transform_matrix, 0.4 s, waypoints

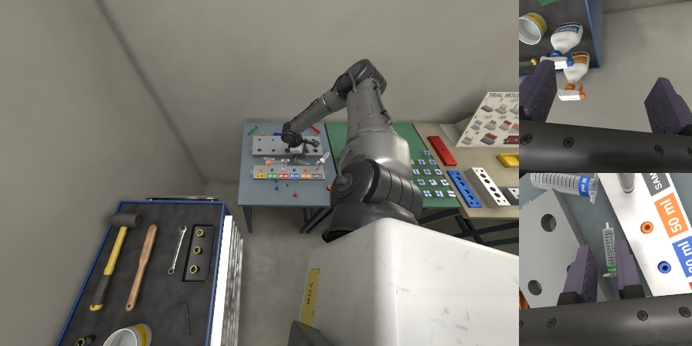R 136 -650 100, -55 -11 -83, -2 99 -12, 22. L 338 487 579, 0 0 -100, 0 100 0, 94. Base. Head -71 60. Camera 182 -64 824, 16 -48 -86, -95 -32 0
right matrix: -0.833 -0.020 -0.553 0.136 0.051 0.992 -0.114 -0.650 0.551 -0.123 -0.825 0.100; gripper: 0.022
left matrix: -1.000 0.000 0.000 0.338 0.000 1.000 -0.001 0.487 0.000 -0.001 -1.000 0.579; gripper: 0.094
base: 0.000 0.000 0.000
head: -1.241 1.040

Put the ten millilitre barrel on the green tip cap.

right matrix: -0.818 0.001 -0.575 0.130 0.077 0.991 -0.108 -0.658 0.570 -0.133 -0.811 0.029
left matrix: -1.000 0.000 -0.001 0.338 0.000 1.000 0.000 0.487 0.001 0.000 -1.000 0.578
head: -1.239 1.040
